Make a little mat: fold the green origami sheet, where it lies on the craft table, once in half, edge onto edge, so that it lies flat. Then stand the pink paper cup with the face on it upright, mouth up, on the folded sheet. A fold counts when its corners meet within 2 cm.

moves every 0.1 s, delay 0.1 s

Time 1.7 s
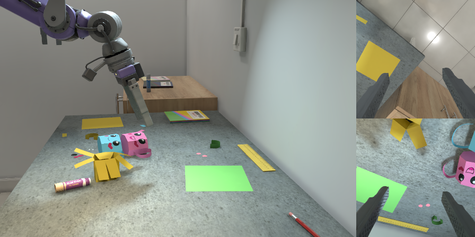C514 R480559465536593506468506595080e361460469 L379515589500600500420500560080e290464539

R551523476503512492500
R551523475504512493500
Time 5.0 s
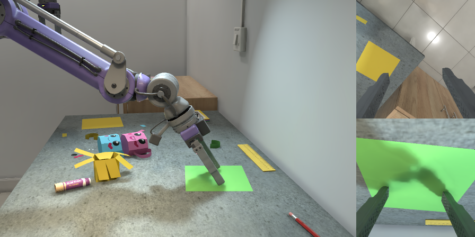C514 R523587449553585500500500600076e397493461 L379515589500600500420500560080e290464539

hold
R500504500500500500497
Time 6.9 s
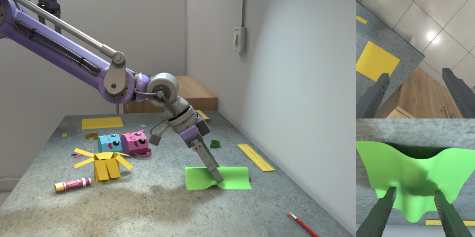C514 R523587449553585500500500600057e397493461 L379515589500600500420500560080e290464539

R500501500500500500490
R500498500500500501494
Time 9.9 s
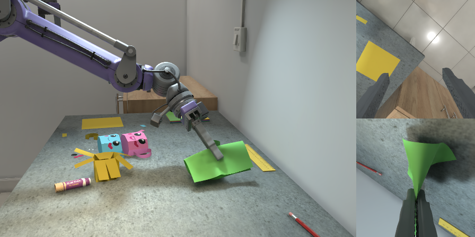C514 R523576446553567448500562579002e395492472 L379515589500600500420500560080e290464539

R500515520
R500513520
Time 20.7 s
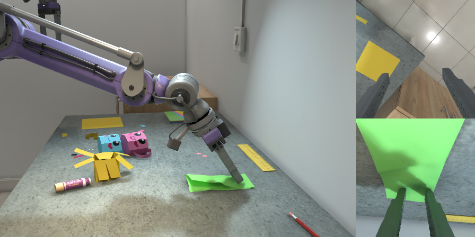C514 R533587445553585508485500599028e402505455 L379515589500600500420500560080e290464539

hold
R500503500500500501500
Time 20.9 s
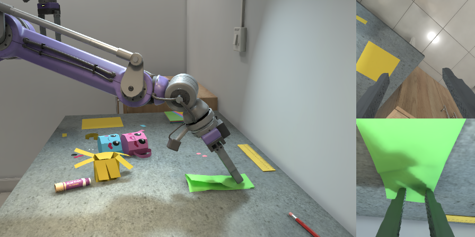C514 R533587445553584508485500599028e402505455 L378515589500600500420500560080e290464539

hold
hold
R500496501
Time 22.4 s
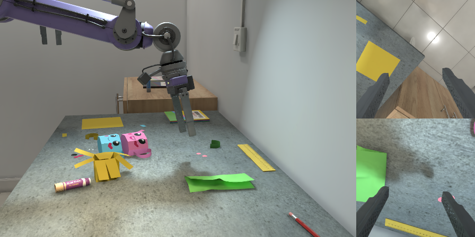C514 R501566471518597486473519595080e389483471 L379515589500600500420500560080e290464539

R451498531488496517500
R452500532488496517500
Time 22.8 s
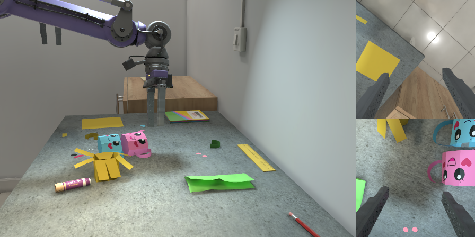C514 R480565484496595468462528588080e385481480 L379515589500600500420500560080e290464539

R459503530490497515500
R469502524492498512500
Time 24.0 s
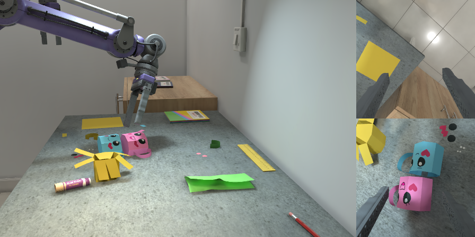C514 R464570497477586454453531582080e385486490 L379515589500600500420500560080e290464539

R507524495
R504523494
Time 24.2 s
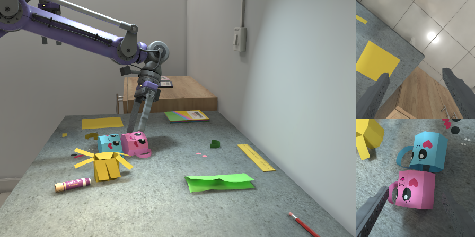C514 R466575497477586454453531582080e388490490 L379515589500600500420500560080e290464539

R503519495
R503514496
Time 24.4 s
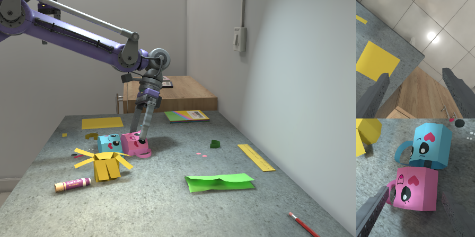C514 R467580495477586454452531582080e389492490 L379515589500600500420500560080e290464539

R502508498
hold
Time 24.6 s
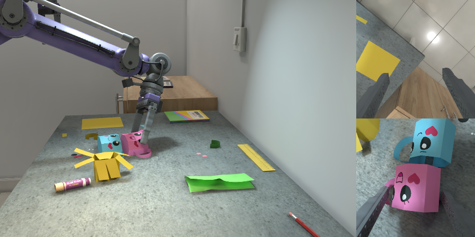C514 R468583495477586454453531582080e390494490 L379515589500600500420500560080e290464539

R500500500
R499500500500500500497
hold
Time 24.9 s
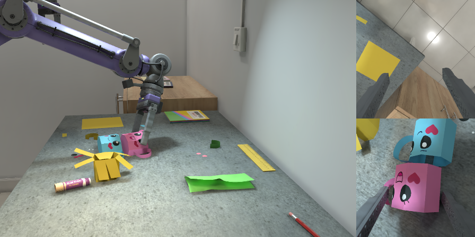C514 R468583495477586454453531582080e391494490 L379515589500600500420500560080e290464539

R500500500
R500500500500500500497
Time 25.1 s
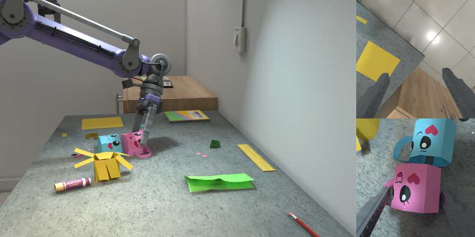C514 R468583495477586454453531582077e390494490 L379515589500600500420500560080e290464539

hold
R500500500500500500497
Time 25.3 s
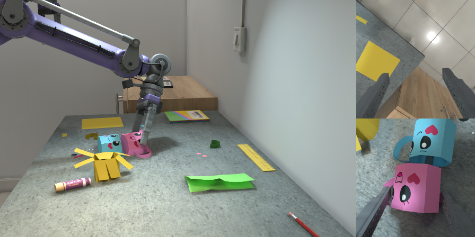C514 R468583495477586454453531582074e390494490 L379515589500600500420500560080e290464539

hold
R500500500500500500497
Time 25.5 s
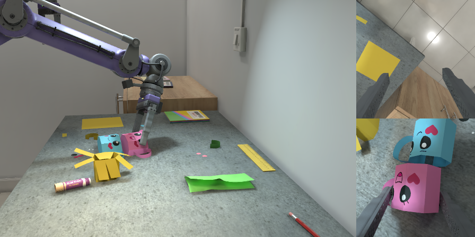C514 R468583495477586454453531582071e390494490 L379515589500600500420500560080e290464539

hold
R500500500500500500497
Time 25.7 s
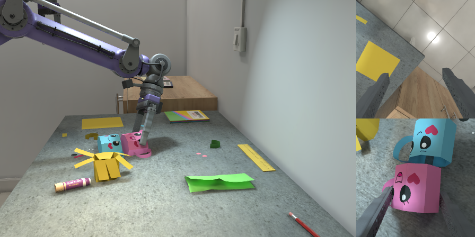C514 R468583495477586454453531582068e390494490 L379515589500600500420500560080e290464539

hold
R500500500500500500497
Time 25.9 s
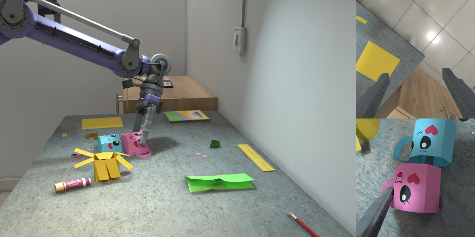C514 R468583495477586454453531582065e390494490 L379515589500600500420500560080e290464539

hold
R500500500500500500497
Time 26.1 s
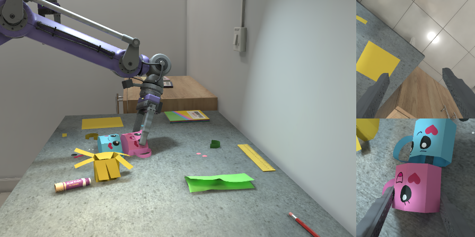C514 R468583495477586454453531582062e390494490 L379515589500600500420500560080e290464539

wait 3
R500500500500500500497
hold
hold
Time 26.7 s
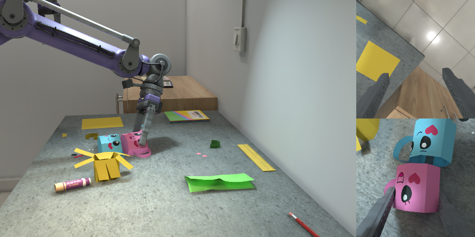C514 R468583495477586454453531582059e390494490 L379515589500600500420500560080e290464539

hold
R500491500500500500497
R501480499
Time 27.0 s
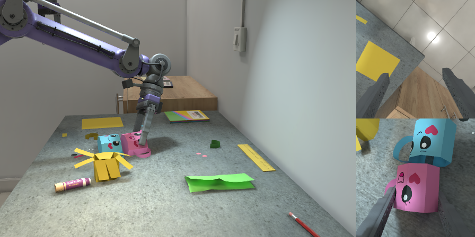C514 R468583495477586454452531582058e390494490 L379515589500600500420500560080e290464539

R504469496502500497500
R509464491505499494500
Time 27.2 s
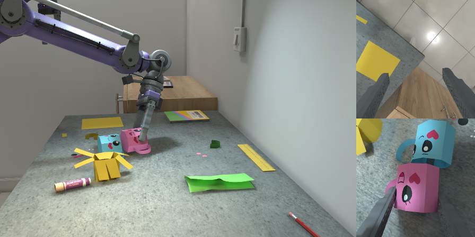C514 R468579494477586454453531582057e390492490 L379515589500600500420500560080e290464539

R521472479511497486497
R535483467517496478500
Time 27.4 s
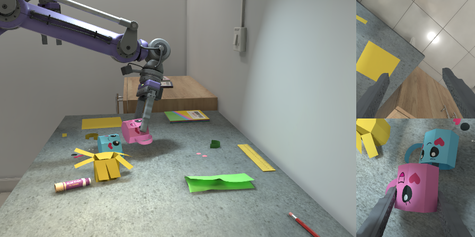C514 R470571493481589458453530583056e387487487 L379515589500600500420500560080e290464539

R541488461520496474500
R543491460521495473500
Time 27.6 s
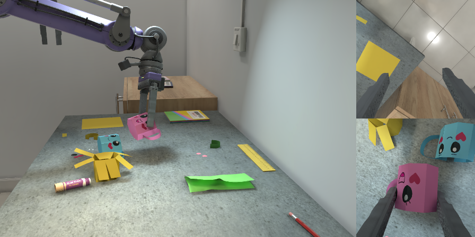C514 R477567486497595469455527585055e382479481 L379515589500600500420500560080e290464539

R543492461521494473497
R543493462521495473500
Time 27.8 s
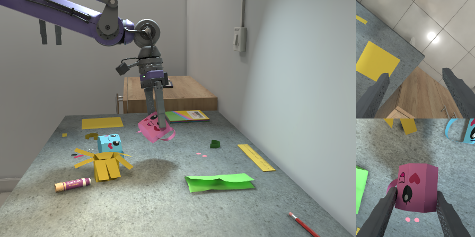C514 R487565477517597485457521588054e378473475 L379515589500600500420500560080e290464539

R542496462521495473500
R540499462520495474500
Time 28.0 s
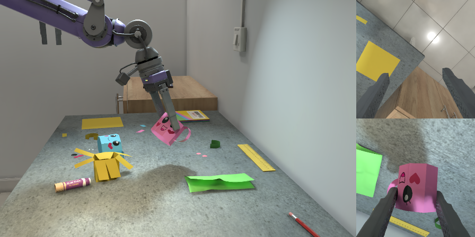C514 R496563469536593501458516589053e376470469 L379515589500600500420500560080e290464539

R538503463519496475500
R536506464518496476497
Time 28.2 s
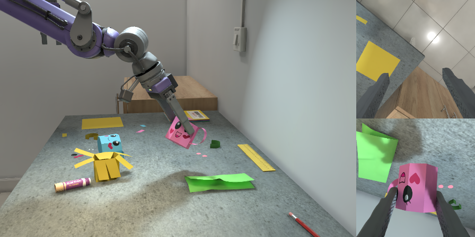C514 R505563460553583516457510590053e378471464 L379515589500600500420500560080e290464539

R534508466517496477496
R530508469516496479508
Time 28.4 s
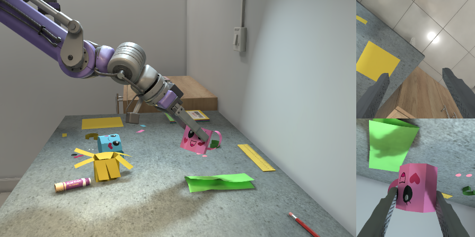C514 R513564452567569529455506589052e383475457 L379515589500600500420500560080e290464539

R522506476512497484500
R514504485508498489508
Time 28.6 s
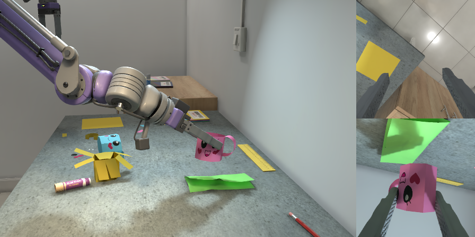C514 R520566445576553538454502589051e389483450 L379515589500600500420500560080e290464539

R507502493504499495500
R502500498
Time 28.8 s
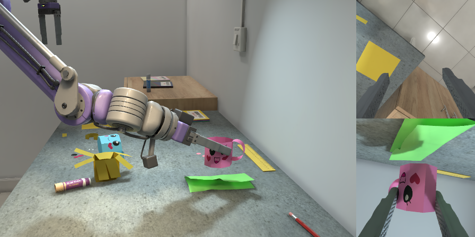C514 R523567442579544543452501588051e393489446 L379515589500600500420500560080e290464539

hold
hold
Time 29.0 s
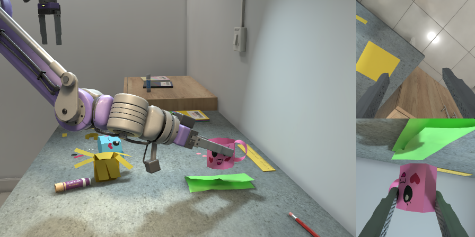C514 R524567441579542543452500588051e393490446 L379515589500600500420500560080e290464539

hold
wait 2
R498507500
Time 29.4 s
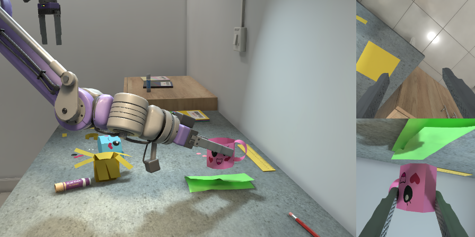C514 R524567441579543543452500588050e393489446 L379515589500600500420500560080e290464539

R497514500
R497517500
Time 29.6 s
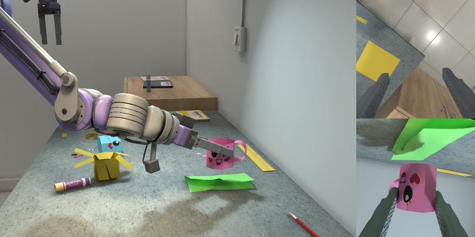C514 R523568441579543543452500588050e394490446 L379515589500600500420500560080e290464539

R497518500
R498516500
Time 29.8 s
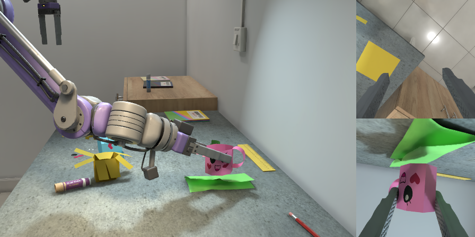C514 R523572441579542543452500588050e395492445 L379515589500600500420500560080e290464539

R500511500
R500506500
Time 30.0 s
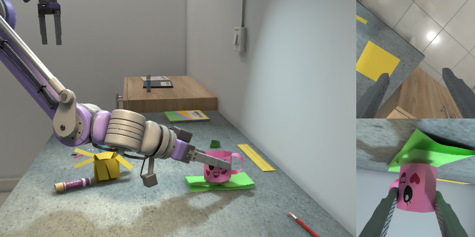C514 R522575441580542543452500588050e396494445 L379515589500600500420500560080e290464539

hold
hold
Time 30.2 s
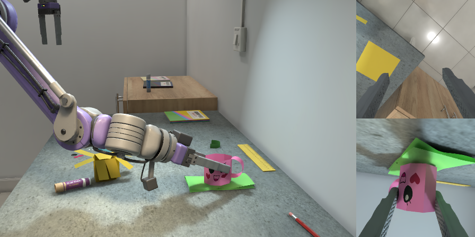C514 R522577441579543543452500588050e396494445 L379515589500600500420500560080e290464539

hold
R500500500501500500530
hold
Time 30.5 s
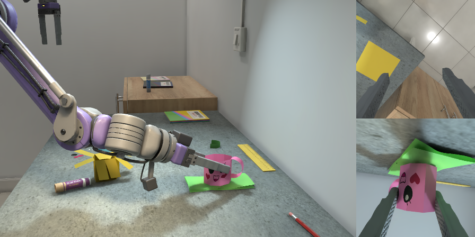C514 R522577441579543543452500588050e396494445 L379515589500600500420500560080e290464539

hold
hold
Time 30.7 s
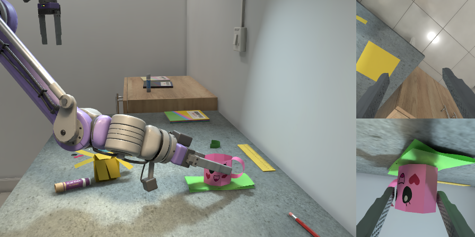C514 R522577441579542544452499588070e396495445 L379515589500600500420500560080e290464539

hold
hold
R499496500
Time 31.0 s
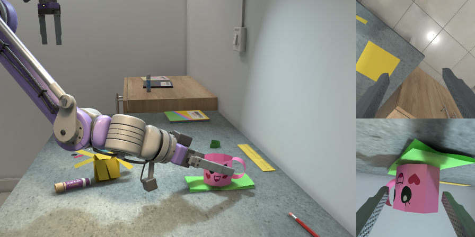C514 R522577441579542544452499588080e396495445 L379515589500600500420500560080e290464539

R497490499
R494481496
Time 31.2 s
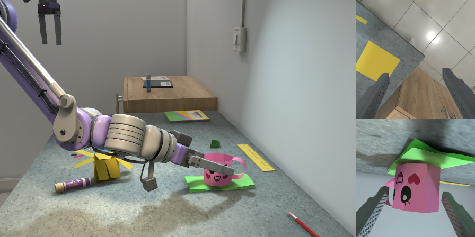C514 R522576441579542544452499588080e396494445 L379515589500600500420500560080e290464539

R490471494
R485465492
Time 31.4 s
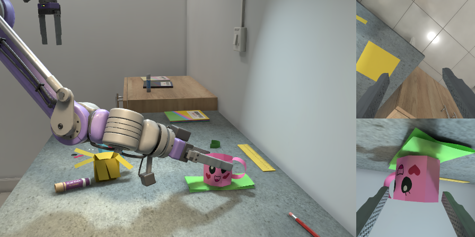C514 R521572440579542544452499588080e394491445 L379515589500600500420500560080e290464539

R481462490
R479463489
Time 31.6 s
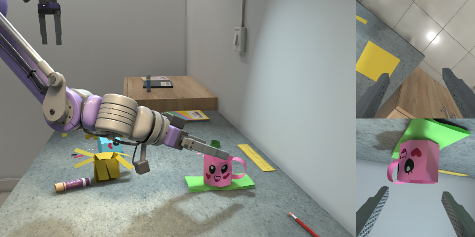C514 R518565438579542544452499588080e390485445 L379515589500600500420500560080e290464539

R479466489
R482472490
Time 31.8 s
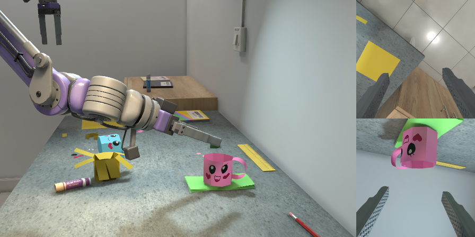C514 R513556436579542544452500588080e385479446 L379515589500600500420500560080e290464539

R487481493
R493489496
